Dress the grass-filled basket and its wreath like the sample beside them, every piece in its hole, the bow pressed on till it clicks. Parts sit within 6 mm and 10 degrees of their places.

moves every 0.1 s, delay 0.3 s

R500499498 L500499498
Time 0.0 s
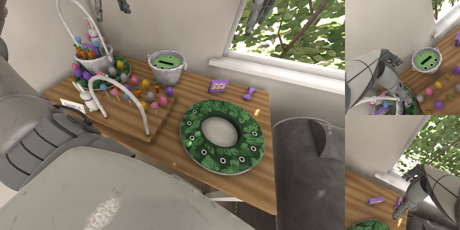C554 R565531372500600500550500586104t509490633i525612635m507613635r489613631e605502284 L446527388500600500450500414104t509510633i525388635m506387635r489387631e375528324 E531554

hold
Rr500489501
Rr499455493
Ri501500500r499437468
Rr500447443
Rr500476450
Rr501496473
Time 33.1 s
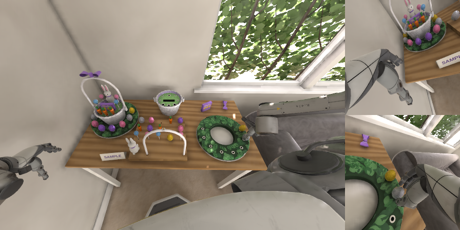C548 R616651347491600502579505561041t514521634i526579636m507578635r489545564e640532296 L363630297500600500530500405104t509510633i525388635m506387635r489387631e365599186 E483549

R441489511499507499500i500502500r500500502e484526538
R436494512499509498500
R434497511500510498500r500500501
R434499510499511498500
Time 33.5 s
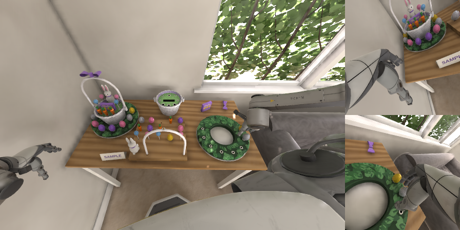C548 R601643350492600502583505556059t512513634i526589636m507588635r489544570e638532299 L363630297500600500530500405104t509510633i525388635m506387635r489387631e365599187 E483549

R434500510499511499500
R435502511499511499500
R436503510499511498500
R435504510499511498500e438524544
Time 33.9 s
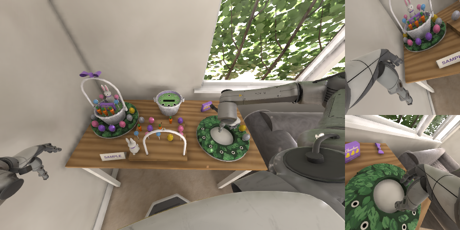C549 R574642354495600502590503543059t512513634i526589635m507588635r489544571e627547318 L363630297500600500530500405104t509510633i525388635m506387635r489387631e366599186 E483549

R435505510499511499500e430505544
R436505511499510499500e423492541
R438506511499509499500e422486534
R443507510500507499500e432493523
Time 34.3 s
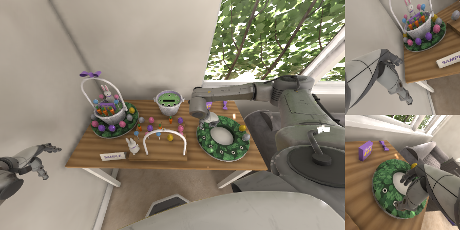C549 R548643358498600501596502528060t512513634i526589635m507588635r489544571e605561336 L363630297500600500530500405104t509510633i525388635m506387635r489387631e366599186 E483549

R450508509500506500500e442500514
R462509506e454501508
R474510504500502501500e467503504
R486506502500501501500e483504501
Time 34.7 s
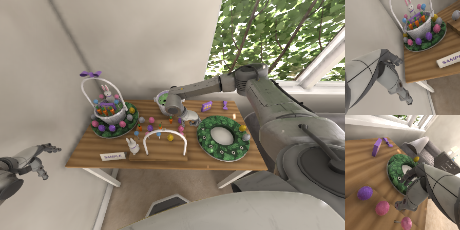C549 R523647363500600501599500516060t512513634i526589635m507588635r489544571e575558350 L363630297500600500530500405104t509510633i525388635m506387635r489387631e366599186 E483549

Re495504500
hold
hold
hold
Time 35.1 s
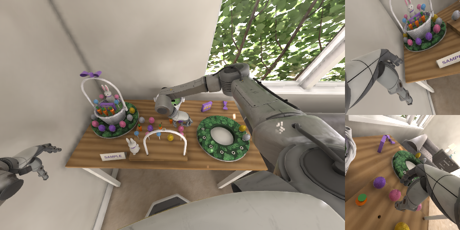C549 R513650365500600500599500512060t512513634i526589635m507588635r489544571e561559352 L364630296500600500530500405104t509510633i525388635m506387635r489387631e367599186 E483549

hold
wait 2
R502500499
R503500499
hold
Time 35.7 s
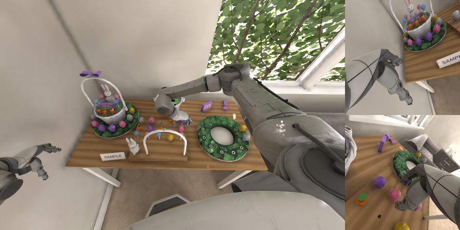C549 R513650365500600500599500513060t512513634i526589635m507588635r489544571e561559352 L363630297500600500530500405104t509510633i525388635m506387635r489387631e366599186 E483549

hold
hold
R501510500t501504500i500497500m499497500
R501521500t501507500i500493500m499493500
R502524500t502510500i500490500m500490500
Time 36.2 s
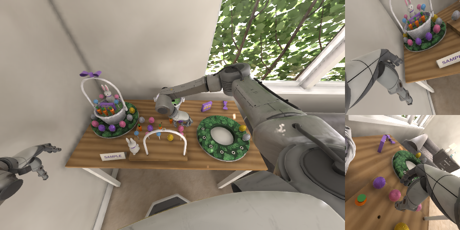C549 R513650364500600500599500513060t512513634i526589635m507588635r489544571e561559352 L363630297500600500530500405104t509510633i525388635m506387635r489387631e366599186 E483549

R502519500t502511500i500489500m500489500
R502511499t502510500i500489500m500490500
Ri500495500m500495500
Rt499497500i500499500m500501500
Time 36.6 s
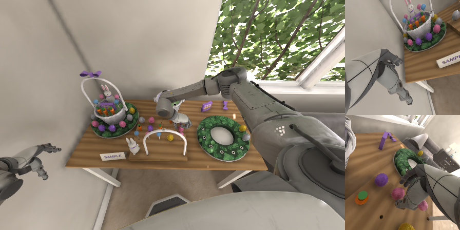C549 R513656365500600500599500513047t513519634i526582636m507582635r489544571e560563352 L363630297500600500530500405104t509510633i525388635m506387635r489387631e366599186 E483549

Rt500502499i500498499m500499499r500500499
Rt500503499r500500497
Rt500505499i499496499m500497499
Rt500504500r500500497
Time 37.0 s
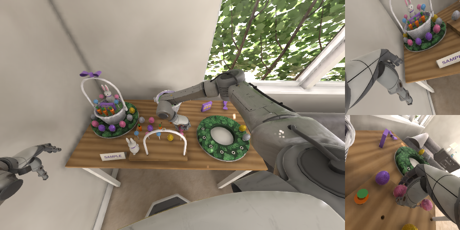C549 R514659365500600500599500513033t514525634i526575636m507574635r489544571e559565351 L363630297500600500530500405104t509510633i525388635m506387635r489387631e366599186 E483549

Rt500504500m500498500r500500497
R501498499r500500497
R501493500t500505499i500497500r500501497
R501488500t500506499m500498500
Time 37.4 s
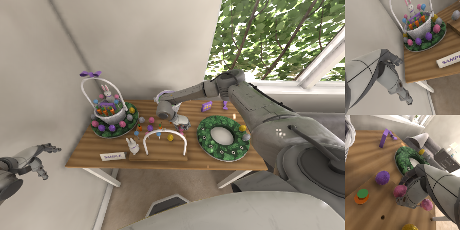C549 R514659365500600500599500513032t514525634i525574635m507573634r489544568e559565351 L363630297500600500530500405104t509510633i525388635m506387635r489387631e366599186 E483549

R501482499
R504479498
R518479494500499500500
R534483488500498500500
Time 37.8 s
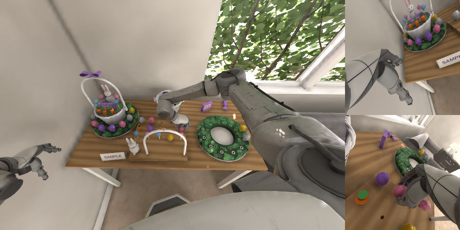C549 R514657365500600500599500513032t514525634i526574636m507573635r489545564e560564351 L363630296500600500530500405104t509510633i525388635m506387635r489387631e366599186 E483549

R549488483500496500500
R556491480499495500500
R559493479499494500500
R559495479500493499500
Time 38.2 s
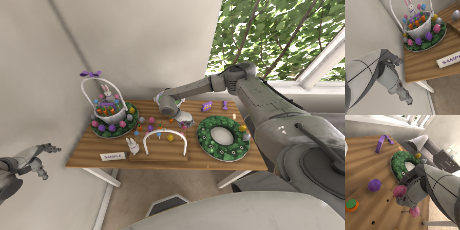C549 R523648362499600501599500515032t514526634i526574636m507573635r489545564e573556351 L364630296500600500530500405104t509510633i525388635m506387635r489387631e367598186 E483549

R560496479500493499500
R559497479499493499500
R560498478499492499500
R560498478500492500500
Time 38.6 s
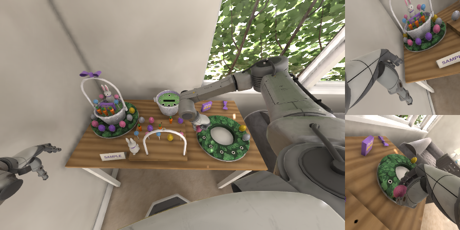C549 R543646354499600501597501523032t514526634i526574636m507573635r489545564e589550346 L363630297500600500530500405104t509510633i525388635m506387635r489387631e366599186 E483549

R559498479500493500500
R559500479500493500500e542479462
R558501479500493499500e539479460
R556501479500494499500e536480458
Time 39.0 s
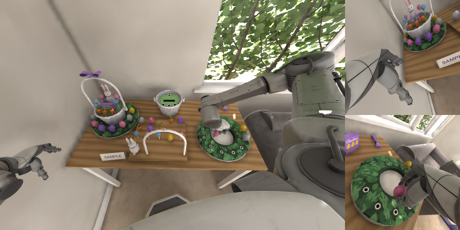C549 R568645346499600500594500534032t514526634i526574636m507573635r489545564e610543335 L363630297500600500530500405104t509510633i525388635m506387635r489387631e366599186 E483549

R550502481500496500500t500505499i500496499m500497499e528485461
R543504484500497500500t500505499
R531506489t500505499
R522507492500499499500t500506499
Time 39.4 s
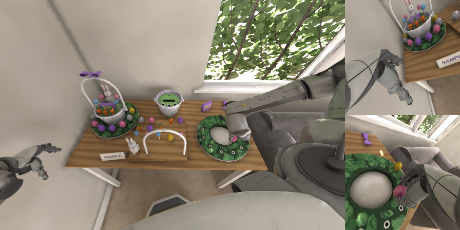C549 R594646337500600500590500544032t514526634i526574636m507573635r489545564e630533314 L363630297500600500530500405104t509510633i525388635m506387635r489387631e366599186 E483549

R511504496t500506499
R504501498t500506499
Rt500506499
hold
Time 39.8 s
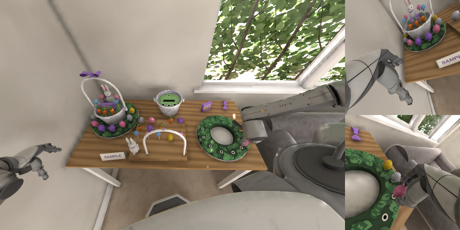C548 R606649333500600500589500546032t514525634i526573635m507572635r489545564e634531307 L363630297500600500530500405104t509510633i525388635m506387635r489387631e365599186 E483549

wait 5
R499499499
hold
hold
hold
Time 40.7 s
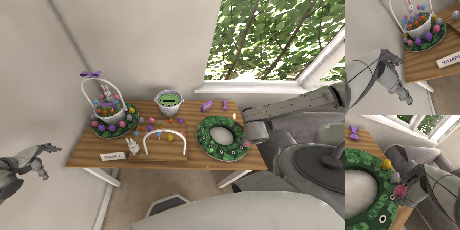C548 R606649333500600500589500546032t514525634i526573635m507572635r489545564e634531307 L363630297500600500530500405104t509510633i525388635m506387635r489387631e366599186 E483549

R500504497501500501500
R501509496503500502500
R502513496504500503500
R501513498504500503500
R501513499
